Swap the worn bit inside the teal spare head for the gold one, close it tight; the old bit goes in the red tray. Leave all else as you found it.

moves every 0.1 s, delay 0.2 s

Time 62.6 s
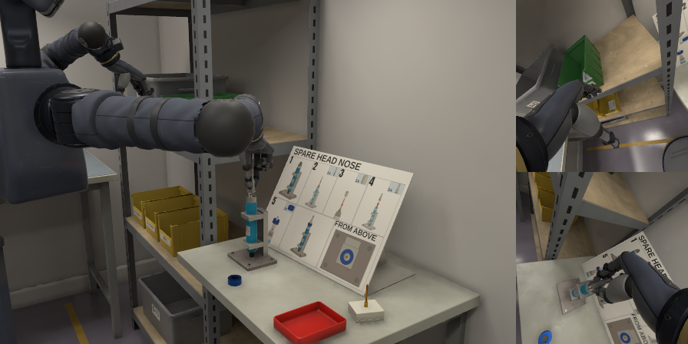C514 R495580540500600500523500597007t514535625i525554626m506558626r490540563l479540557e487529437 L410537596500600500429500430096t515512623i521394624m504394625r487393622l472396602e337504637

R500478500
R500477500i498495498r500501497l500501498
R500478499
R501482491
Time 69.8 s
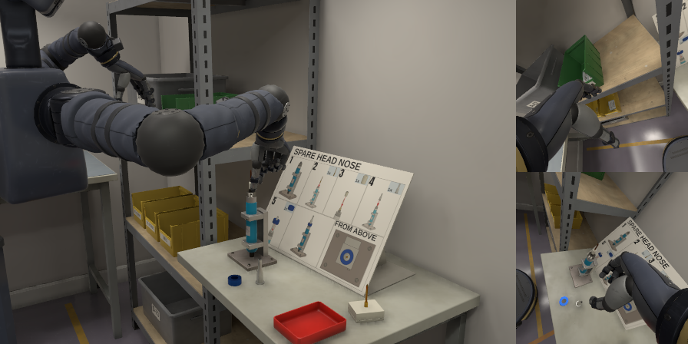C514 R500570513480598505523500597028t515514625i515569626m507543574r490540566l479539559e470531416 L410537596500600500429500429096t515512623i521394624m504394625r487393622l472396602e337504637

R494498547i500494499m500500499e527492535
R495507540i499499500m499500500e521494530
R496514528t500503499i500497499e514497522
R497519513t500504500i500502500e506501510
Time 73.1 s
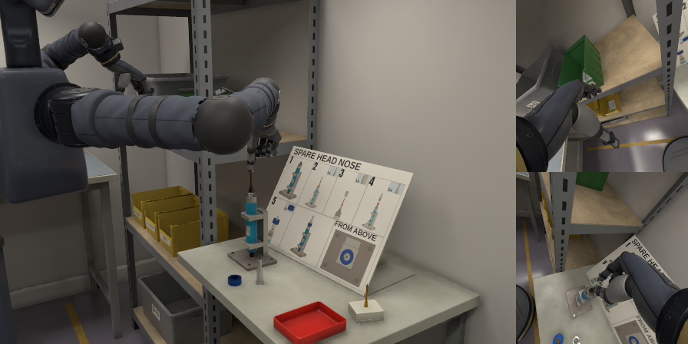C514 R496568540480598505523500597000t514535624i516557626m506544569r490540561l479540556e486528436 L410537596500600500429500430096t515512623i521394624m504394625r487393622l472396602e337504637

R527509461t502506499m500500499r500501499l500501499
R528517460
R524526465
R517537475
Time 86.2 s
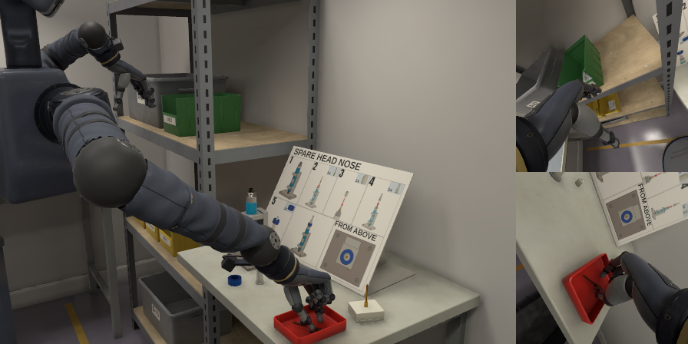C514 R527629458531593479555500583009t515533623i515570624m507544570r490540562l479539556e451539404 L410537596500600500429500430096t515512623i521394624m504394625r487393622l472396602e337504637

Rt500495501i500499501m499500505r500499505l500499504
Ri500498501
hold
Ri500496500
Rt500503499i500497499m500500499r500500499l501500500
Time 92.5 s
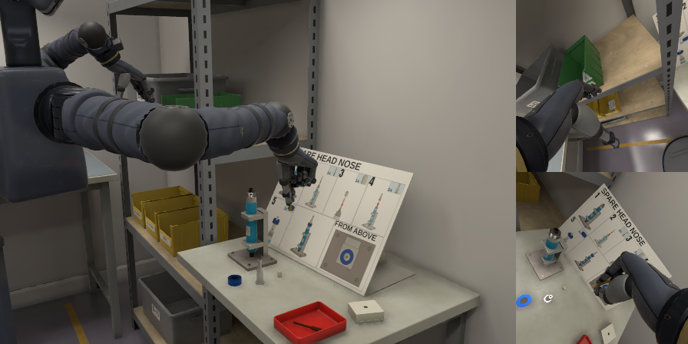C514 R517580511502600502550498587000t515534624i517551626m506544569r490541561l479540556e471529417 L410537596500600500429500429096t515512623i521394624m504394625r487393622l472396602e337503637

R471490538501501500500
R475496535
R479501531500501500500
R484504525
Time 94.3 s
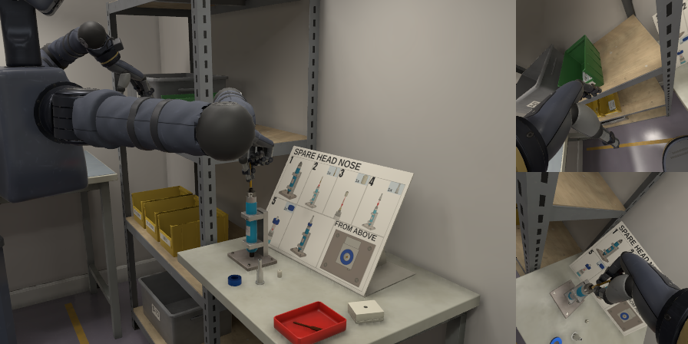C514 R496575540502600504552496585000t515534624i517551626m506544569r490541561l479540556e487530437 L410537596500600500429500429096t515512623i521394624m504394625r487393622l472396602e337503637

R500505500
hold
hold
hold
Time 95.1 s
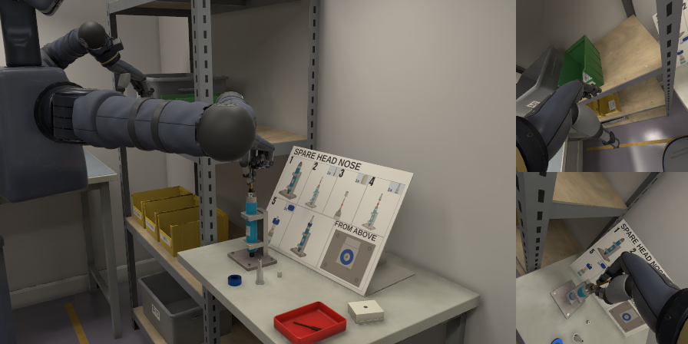C514 R496578541502600504552496585000t515534624i517551626m506544569r490541561l479540556e487531437 L410537596500600500429500429096t515512623i521394624m504394625r487393622l472396602e337503637

R500504500
Rt502506499i500500499l500500499
hold
hold
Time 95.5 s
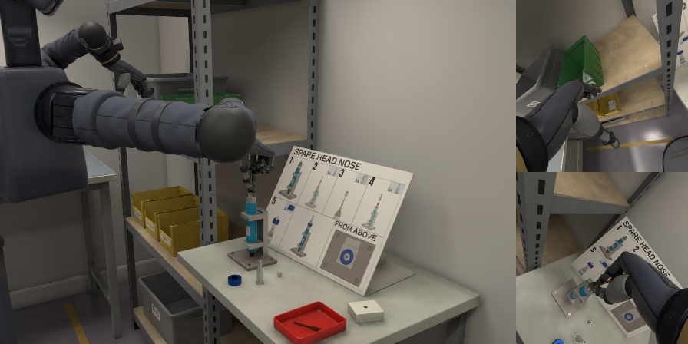C514 R496581541501600504552496585000t515534624i517552626m506544569r490541561l479540556e487532437 L410537596500600500429500430096t515512623i521394624m504394625r487393622l472396602e337503637

R500500500t501503499
Rt499500500l500500501
Rt500498500i500502501
Rt500498500i500504501
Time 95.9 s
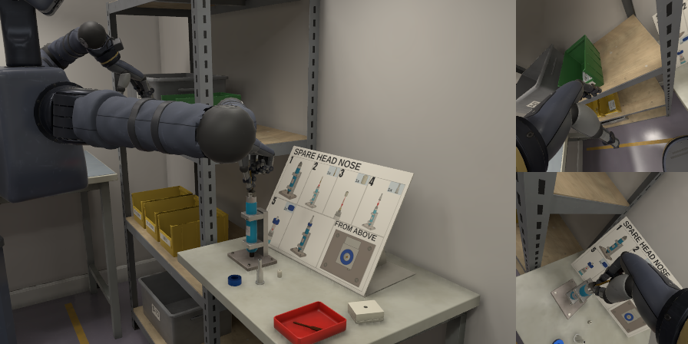C514 R496581541502600504552496585000t516534625i517551626m506544569r490541561l479540555e487532437 L410537596500600500429500430096t515512623i521394624m504394625r487393622l472396602e337503637

Rt500497499i499505501
Rt500493499i498513500m500500501r500500501l501500501
Rt500492500i497522500m500500503r500500502l500500502
Rt500496500i499513498m500500504r500499503
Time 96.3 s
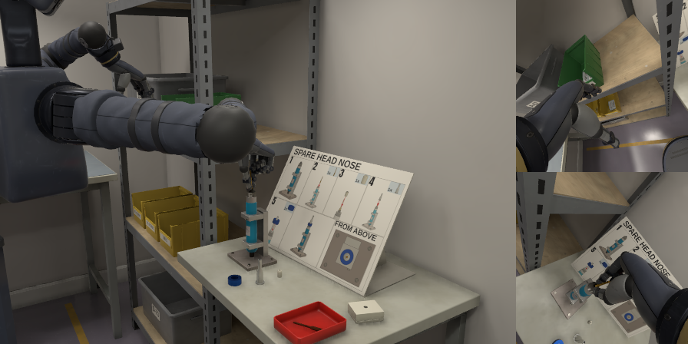C514 R496581541502600504552496585002t516531625i517552626m506544569r490541561l478540556e487532437 L410537596500600500429500430096t515512623i521394624m504394625r487393622l472396602e337503637

Rt500501500i500504499m500500502r500499503l500500502
Rm500500502r500500502
R500494500m500500502r500500502
R500483500l500499501
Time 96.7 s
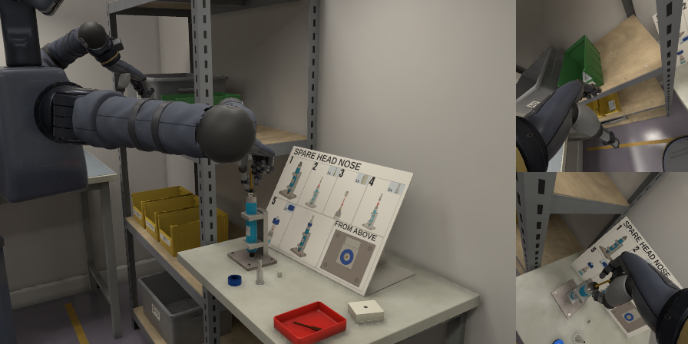C514 R496581541501600504552496585016t516525624i515568625m506544572r490540564l478540558e487532437 L410537596500600500429500430096t515512623i521394624m504394625r487393622l472396602e337503637

R500474500i500499500e501491501 Le500500499
R499469500
R504472495500497501500
R511481484500494504500
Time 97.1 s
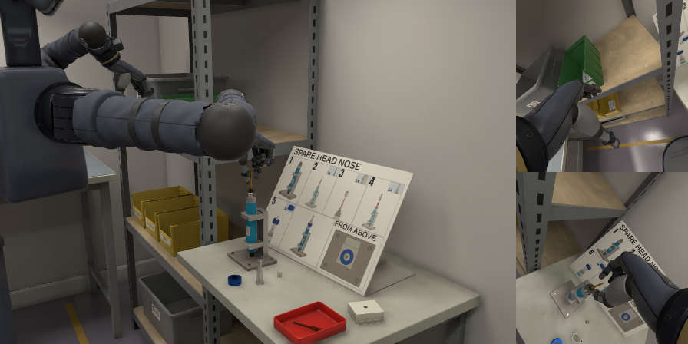C514 R496575541501600504552496585013t516527624i515567625m506544574r490540566l478539559e487530437 L410537596500600500429500429096t515512623i521394624m504394625r487393622l472396602e337503637

R520493472501490507500t499501500
R526502462502487509500
R528511460503485510500
R527519463503484510500
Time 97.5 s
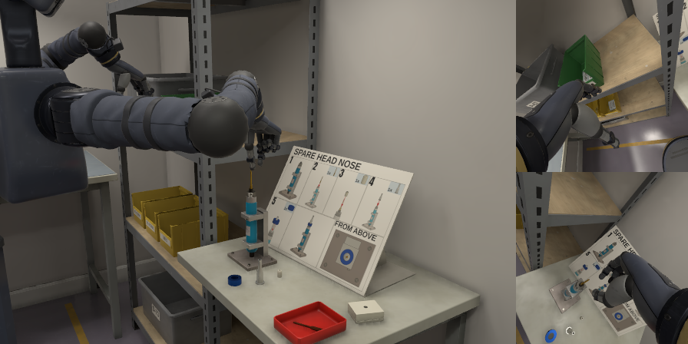C514 R500566534496600504545498589013t515527624i515566625m506544574r490540566l478539559e483529431 L410537596500600500429500430096t515512623i521394624m504394625r487393622l472396602e337503637

R522530470501487508500
R515541479500493504500
R508549488
R502552495
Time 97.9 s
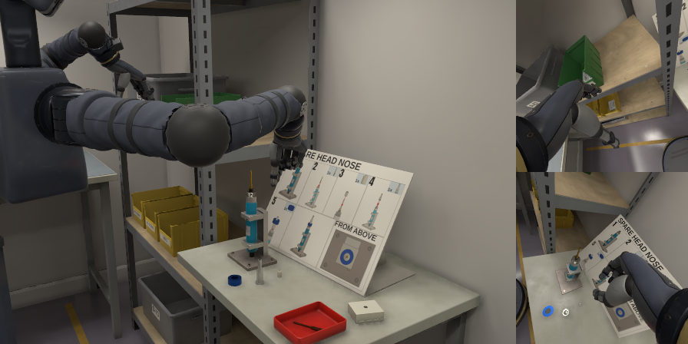C514 R511574519481598505526500597012t515528624i515566625m506544574r490540566l478539559e478530424 L410537596500600500429500430096t515512623i521394624m504394625r487393622l472396602e337503637

R500552499
R499553500
R500552500
R500551500
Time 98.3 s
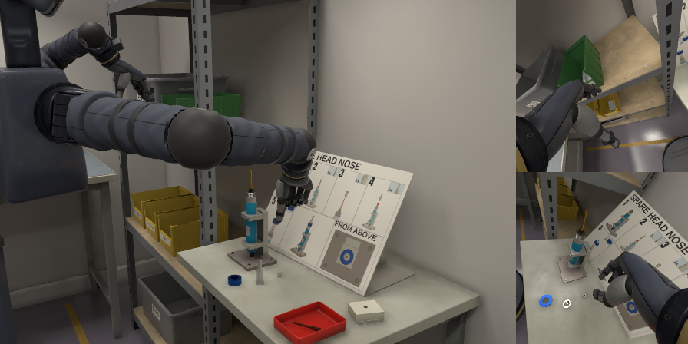C514 R513596516480598504523501597012t515528624i515566625m506544574r490540566l478539559e478532425 L410537596500600500429500429096t515512623i521394624m504394625r487393622l472396602e337503637

R500544499
R500533499e509505511
R500520500
hold
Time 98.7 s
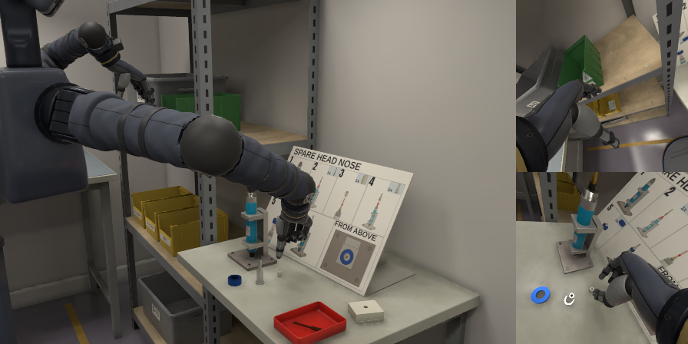C514 R513618516480598504523501597012t515528624i515566625m506544574r490540566l478539559e482536430 L410537596500600500429500429096t515512623i521394624m504394625r487393622l472396602e337503637

hold
hold
hold
R500500500
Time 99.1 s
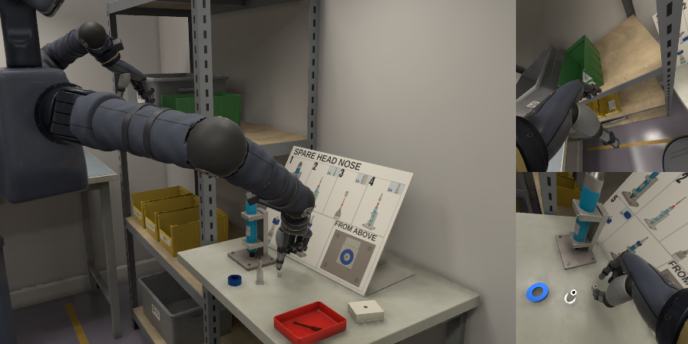C514 R513623516480598504524501597012t515528624i515566625m506544574r490540566l478539559e484536432 L410537596500600500429500430096t515512623i521394624m504394625r487393622l472396602e337503637

R500501500
R499507500501500500500
R499514501
R500517500
R500515500500499500500
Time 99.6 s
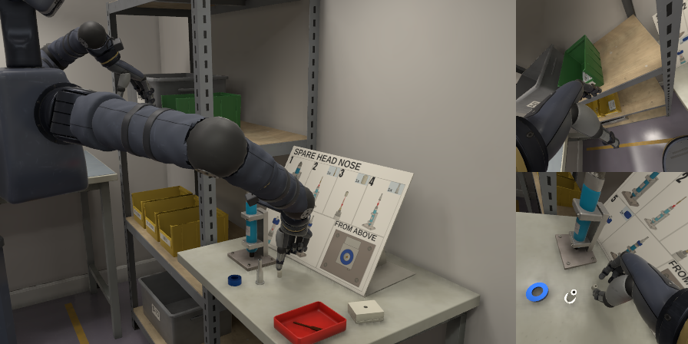C514 R513624516480598505524500597012t515528624i515566625m506544574r490540566l478539559e484536432 L410537596500600500429500430096t515512623i521394624m504394625r487393622l472396602e337503637

R500509500
R500502500500500500500
hold
hold
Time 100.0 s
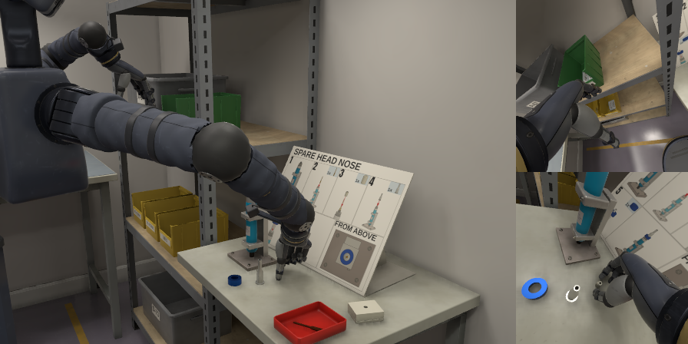C514 R513630516480598505523500597012t515528624i515566625m506544574r490540566l478539559e485539434 L410537596500600500429500430096t515512623i521394624m504394625r487393622l472396602e337503637

Rt500503500i500496500
Rt500504500i500495500
Rt500504500i500495500
Rt500504500i500495500
Rt500504500i500495500
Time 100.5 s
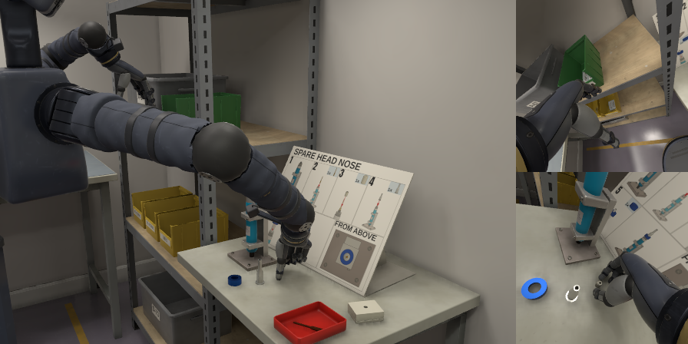C514 R513630516480598505523500597008t515530624i515563625m506544574r490540566l478539559e485539434 L410537596500600500429500430096t515512623i521394624m504394625r487393622l472396602e337503637

Rt500504500i501495500
Rt500504500i501495500
Rt500501499i500497499l501500500
R500498500t500503499i500495498m500500498r500500498l501500499
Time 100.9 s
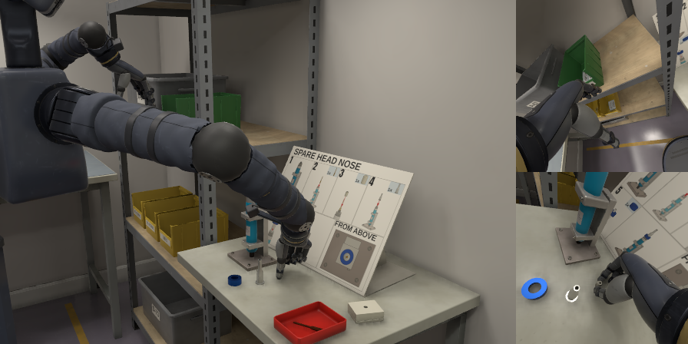C514 R513630516480598505523500597002t515534624i516558626m506544574r490540566l478539559e485539434 L410537596500600500429500430096t515512623i521394624m504394625r487393622l472396602e337503637

R500490500m500500497r500500497l501500497
R500480500t501507499i501495499m500500497
R500471500m500500497r500500498
R499464500m500500497r499501498l500501498
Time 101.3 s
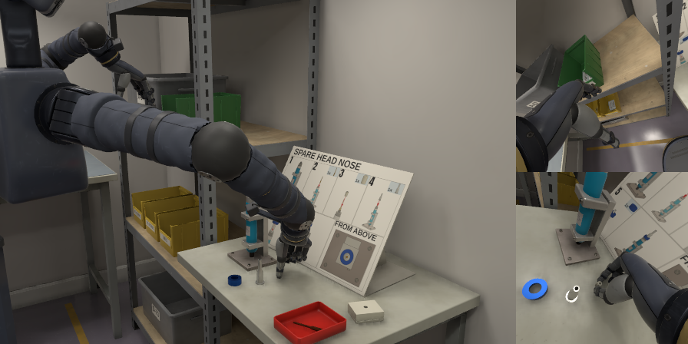C514 R513628516480598505523500597001t515534624i516556625m506544572r490540564l479539558e485538434 L410537596500600500429500430096t515512623i521394624m504394625r487393622l472396602e337503637

R499455500
R500448500
R500446500
R500445500
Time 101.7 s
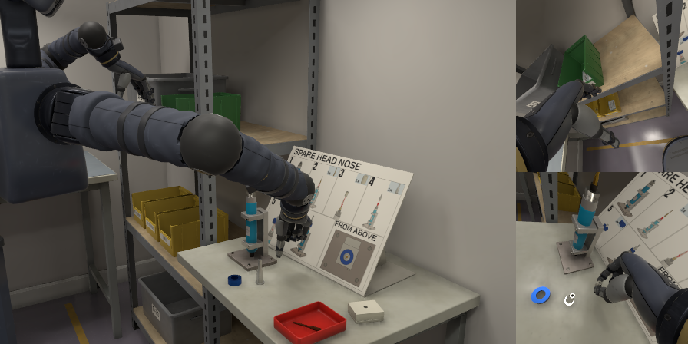C514 R513613516480598505523500597000t515535625i516557626m506544569r490541561l479540555e481534428 L410537596500600500429500430096t515512623i521394624m504394625r487393622l472396602e337503637

R500445500
R499446501
R495447507
R491450514
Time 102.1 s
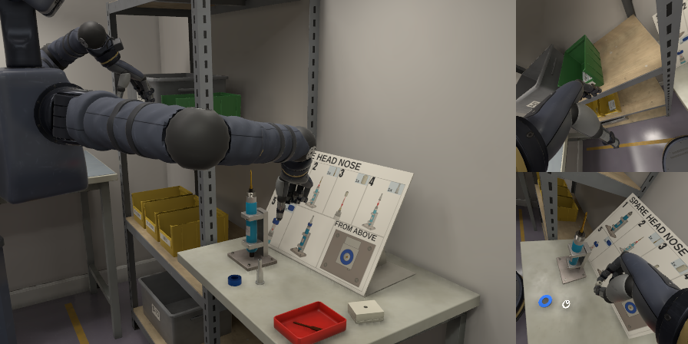C514 R513589515480598505523500597000t515535625i516557626m506544569r490541561l479540555e477531423 L410537596500600500429500430096t515512623i521394624m504394625r487393622l472396602e337503637

R483462526
R475476536
R472487542
R472495541e517495523 Le500500500
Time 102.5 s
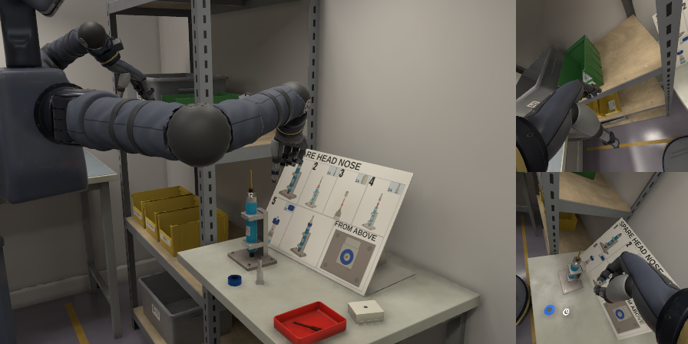C514 R509569521480598505523500597000t515535625i516557626m506544569r490541561l479540555e479530425 L410537596500600500429500430096t515512623i521394624m504394625r487393622l472396602e337503637

R478501532
R485503521
R492504510
hold
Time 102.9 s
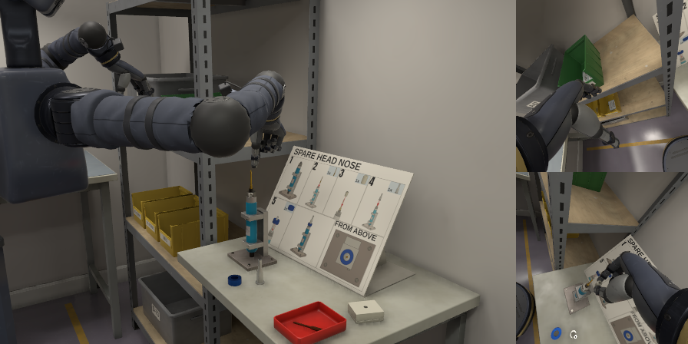C514 R498566538480598505523500597000t515535625i516557626m506544569r490541561l479540555e486528434 L410537596500600500429500429096t515512623i521394624m504394625r487393622l472396602e337503637

hold
hold
R501504500
R502508500
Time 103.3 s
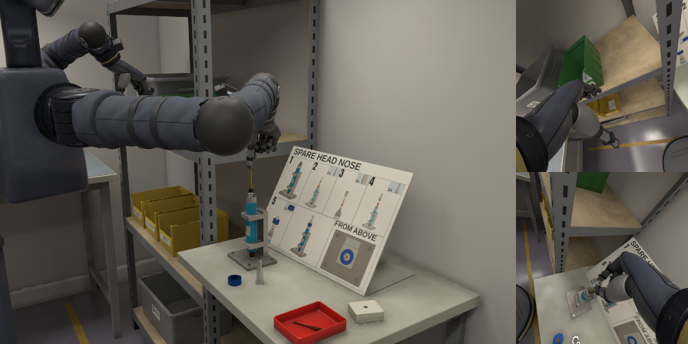C514 R496567540480598505523500597000t515535625i516557626m506544569r490541561l479540555e487528436 L410537596500600500429500430096t515512623i521394624m504394625r487393622l472396602e337503637

R502510500
R501509500
R500510500
R499512500
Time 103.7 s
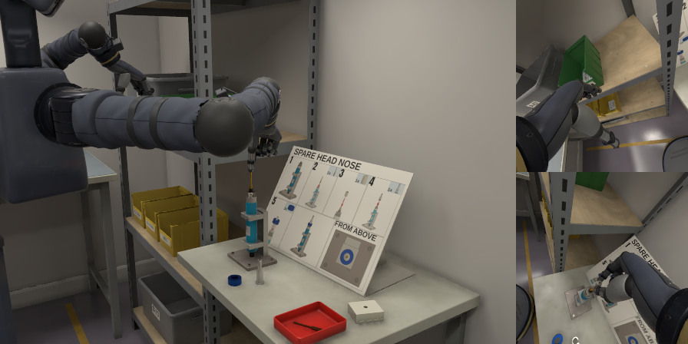C514 R496569540480598505523500597000t515535625i516557626m506544569r490541561l479540555e487529436 L410537596500600500429500430096t515512623i521394624m504394625r487393622l472396602e337503637

R499514499
R500515499
R500513500
R500510500
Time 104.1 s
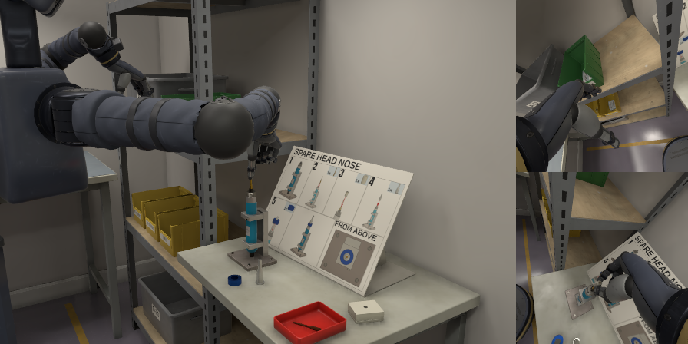C514 R496574540480598505523500597000t515535625i516557626m506544569r490541561l479540555e487530436 L410537596500600500429500429096t515512623i521394624m504394625r487393622l472396602e337503637

R500508500
R500508500
R500505500
hold
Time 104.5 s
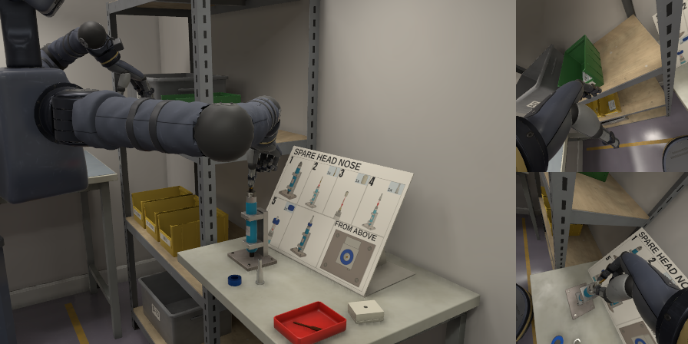C514 R496579540480598505523500597000t515535625i516557626m506544569r490541561l479540555e486531436 L410537596500600500429500429096t515512623i521394624m504394625r487393622l472396602e337503637

hold
Rt501502499i500497499
Rt500499500i500499500
Rt500499500i500502500
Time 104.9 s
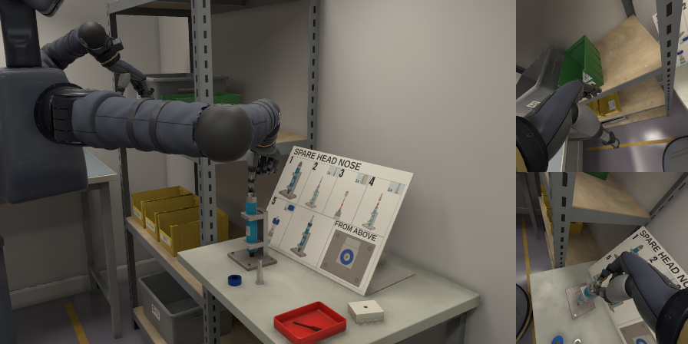C514 R496581540480598505523500597000t515535625i516557626m506544569r490541561l479540555e487531436 L410537596500600500429500430096t515512623i521394624m504394625r487393622l472396602e337503637

Rt500498500i500503500
Rt500496500i500504500
Rt500493500i499508500m500500501r500500501l500500501
Rm500500502r500500502l500499502
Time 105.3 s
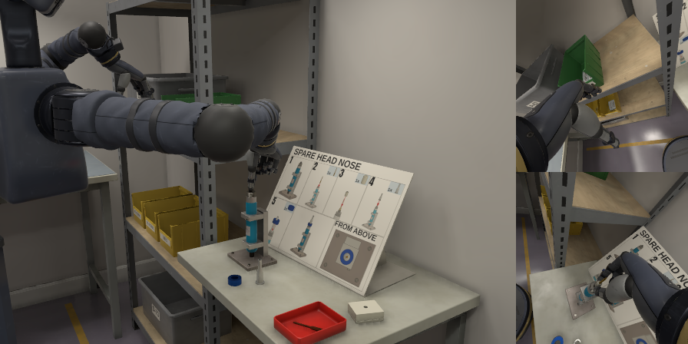C514 R496581540480598505523500597003t515534625i516559626m506544569r490541561l479540555e487531436 L410537596500600500429500430096t515512623i521394624m504394625r487393622l472396602e337503637

Rt500497500m500500502r500499503l500499503
Rm500500502r500500502
Rm500500502r500500502
Ri500500499m500500502r500500502l501500502
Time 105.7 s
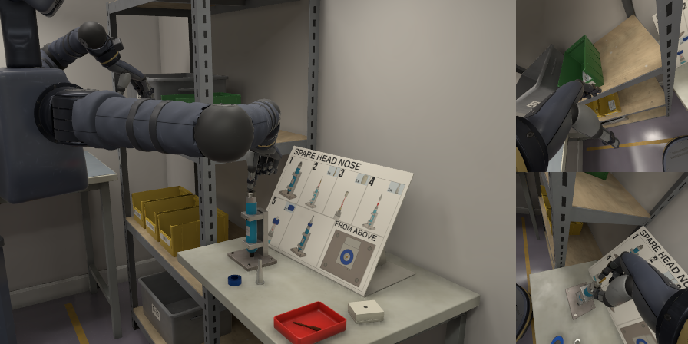C514 R496581540480598505523500597013t515527625i515566626m506544571r490540564l478539557e486531436 L410537596500600500429500430096t515512623i521394624m504394625r487393622l472396602e337503637

Rm500500502
Rm500500502
hold
R499494500
R499484500
R500474500
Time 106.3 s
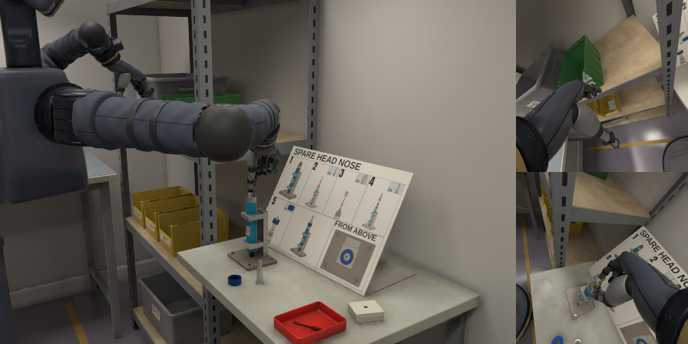C514 R496581540480598505523500597013t515527625i515566625m506544574r490540566l479539560e487531436 L410537596500600500429500430096t515512623i521394624m504394625r487393622l472396602e337503637

R500470500
R500470500
R500474500
R500482500
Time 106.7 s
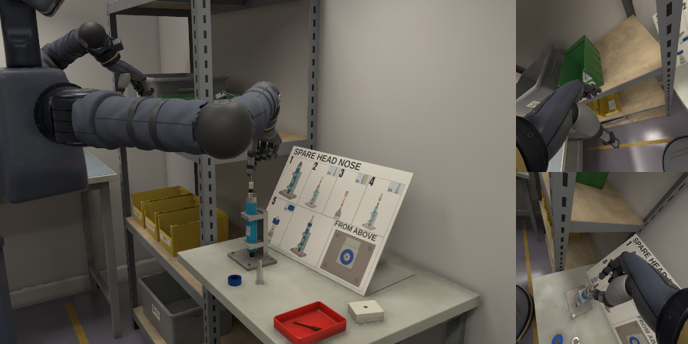C514 R496570540480598505523500597013t515527625i515566625m506544574r490540566l479539560e486530436 L410537596500600500429500430096t515512623i521394624m504394625r487393622l472396602e337503637

R500492500
hold
hold
hold
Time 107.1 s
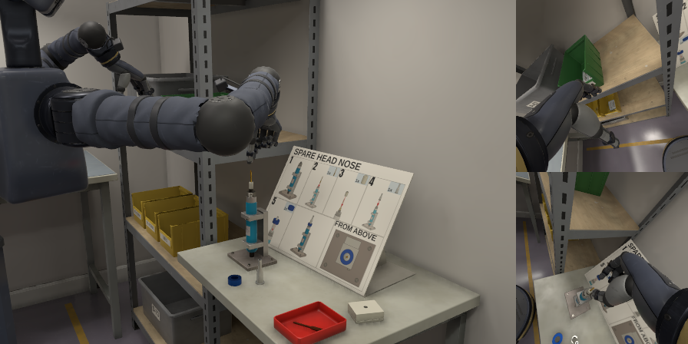C514 R496563540480598505523500597013t515527625i515566625m506544574r490540566l479539560e487528437 L410537596500600500429500430096t515512623i521394624m504394625r487393622l472396602e337503637

Rt500499500i500502501m500500501
Rt500491501i500512502m499501511
Rt500477502i501524502m498510532
Rt500467499i504531499m498538546
Rt500470497i507526497m498558537
Ri507516497m502546518
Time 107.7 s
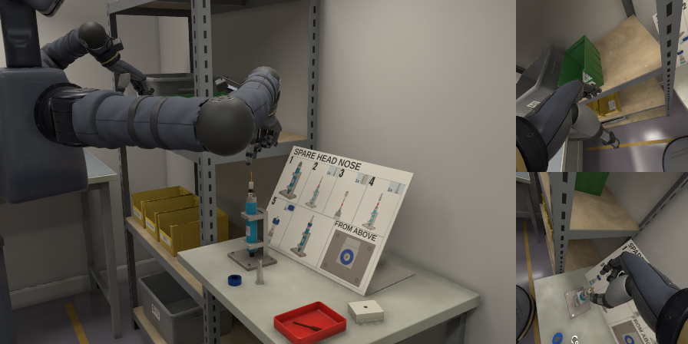C514 R496563540480598505523500597039t515512627i516585628m505548597r490540566l479539560e487528437 L410537596500600500429500430096t515512623i521394624m504394625r487393622l472396602e337503637

Rm502528503
hold
Rm501506500
R500501493500500499500t500507501i500492501m500490499
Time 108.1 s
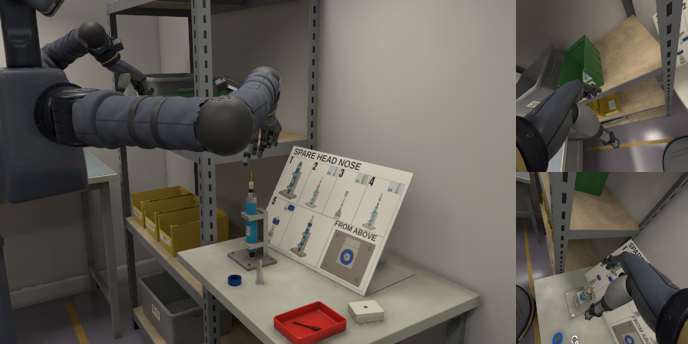C514 R496563540480598505523500597096t515488623i523606624m506603626r490540566l479539560e487528437 L410537596500600500429500430096t515512623i521394624m504394625r487393622l472396602e337503637

R502503482499500497500t500511501i500488501
R503506468499500494500t500515501i500488501m500489500
R504508456498500492500t500512500i500494499m500488500
R504514450497500491500t500512500i500492499m500488500
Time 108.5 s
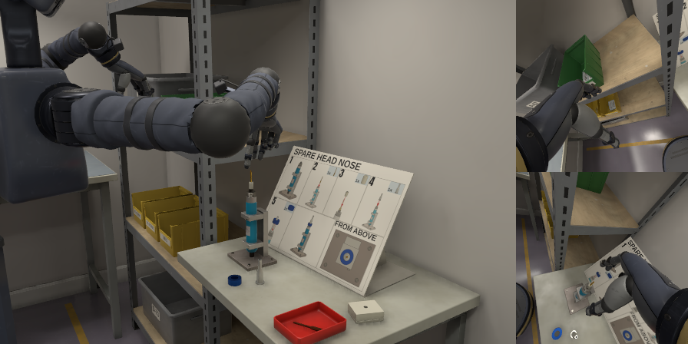C514 R497564535483598504523500597084t515497624i523595627m506595625r490540566l479539560e485529434 L410537596500600500429500430096t515512623i521394624m504394625r487393622l472396602e337503637

R503521451497500490500t500513500i500491499m500488500
R503531459498500491500t500513500i500490500m500488500e466504469
R503542471t500511500i500488500m500488500e475504480 Le500502500
R502550483499500498500t500509500i500488500m500495500
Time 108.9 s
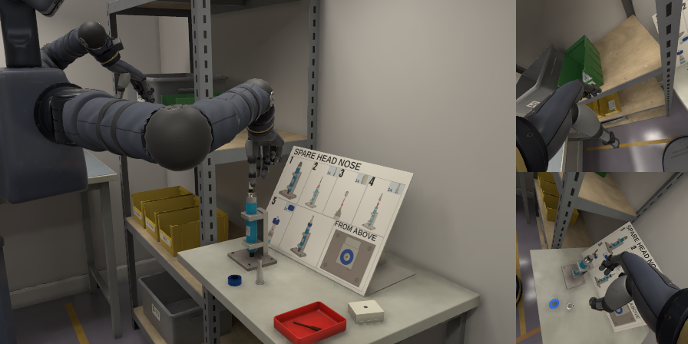C514 R499572514497600501523500597056t515513624i523585625m506581625r490540566l479539560e472530418 L410537596500600500429500430096t515512623i521394624m504394625r487393622l472396602e337503637

R502553492t500502500i500494500m500495500
R500555498t500502500i500495500
R500553500i500499500
R499546500t501507498i500496499m500496499r500500498l500500498
